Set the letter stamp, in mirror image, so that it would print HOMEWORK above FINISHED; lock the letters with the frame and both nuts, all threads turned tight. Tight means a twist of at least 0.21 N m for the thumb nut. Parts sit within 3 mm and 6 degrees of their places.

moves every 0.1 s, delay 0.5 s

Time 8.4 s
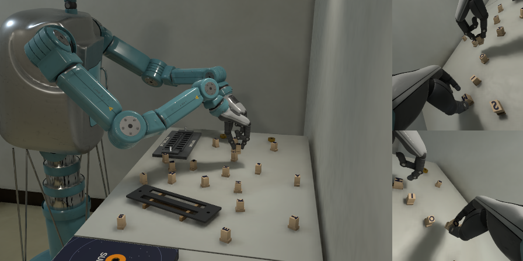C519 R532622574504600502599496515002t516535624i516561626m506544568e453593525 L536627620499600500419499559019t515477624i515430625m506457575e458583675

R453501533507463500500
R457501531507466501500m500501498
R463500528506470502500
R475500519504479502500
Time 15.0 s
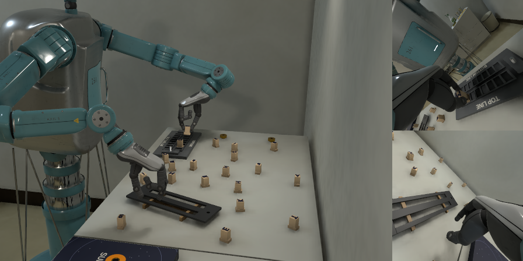C519 R473621483500600500599500486019t515524624i515571626m507544574e377569471 L491620614488597481599513501005t515467624i516439625m507455562e470564663

hold
L501509501500499501500
L501518502500499502500
L501519501
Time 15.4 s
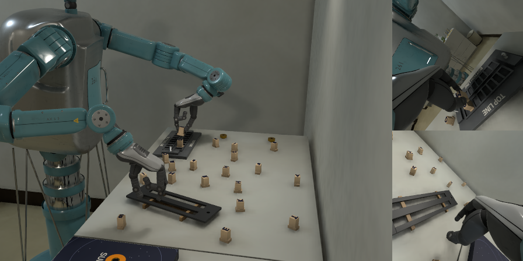C519 R473621483500600500599500485019t515524624i515571626m507544574e377569471 L487621613482597483597514479005t515467624i516439625m507455562e470562659

L501514500
L500509500
L500506501t502488496
L501503501
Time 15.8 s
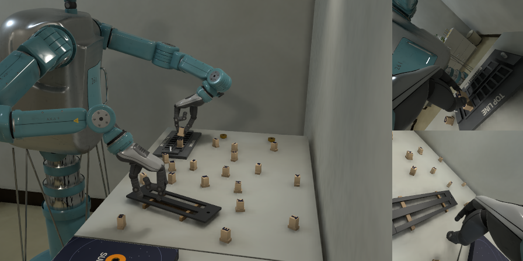C519 R473621483500600500599500485019t515524624i515571626m507544574e378569471 L488622613482597483597514479005t515467624i516439625m507455562e470563658

L502501501
L502501501
L502501501501500499500
L499501499505500495500
